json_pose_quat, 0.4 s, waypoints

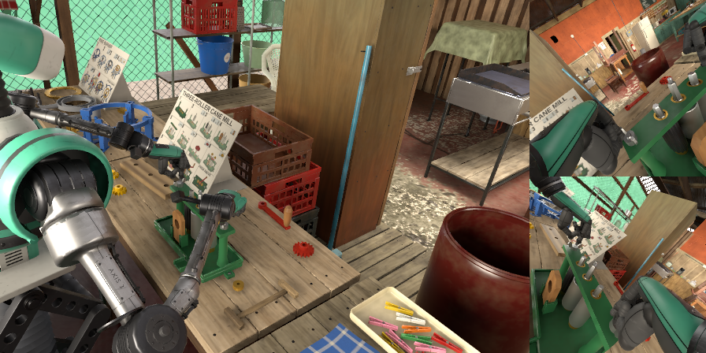R 446 -204 159, 24 23 -94, 84 44 32, 0, tips 21 44 80, 18 45 124, 6 43 75, -10 40 66, -22 38 60. L 504 36 160, 25 -23 -94, -84 42 -33, 0, tips 21 -44 80, 18 -44 123, 6 -43 74, -10 -41 66, -22 -38 60. Base. Camera -242 -866 840, 69 53 -49, 65 -76 8
{"right": {"position": [0.446, -0.204, 0.159], "rotation": [0.048, 0.506, 0.846, 0.162], "gripper": 0.000, "thumb": [0.021, 0.044, 0.080], "index": [0.018, 0.045, 0.124], "middle": [0.006, 0.043, 0.075], "ring": [-0.010, 0.040, 0.066], "little": [-0.022, 0.038, 0.060]}, "left": {"position": [0.504, 0.036, 0.160], "rotation": [0.049, -0.511, 0.842, -0.169], "gripper": 0.000, "thumb": [0.021, -0.044, 0.080], "index": [0.018, -0.044, 0.123], "middle": [0.006, -0.043, 0.074], "ring": [-0.010, -0.041, 0.066], "little": [-0.022, -0.038, 0.060]}, "base": [0.000, 0.000, 0.000]}

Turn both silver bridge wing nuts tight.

{"right": {"position": [0.432, -0.243, 0.158], "rotation": [0.049, 0.506, 0.846, 0.163], "thumb": [0.022, 0.044, 0.080], "index": [0.017, 0.049, 0.125]}, "left": {"position": [0.473, 0.012, 0.160], "rotation": [0.049, -0.511, 0.841, -0.170], "index": [0.017, -0.050, 0.125]}}
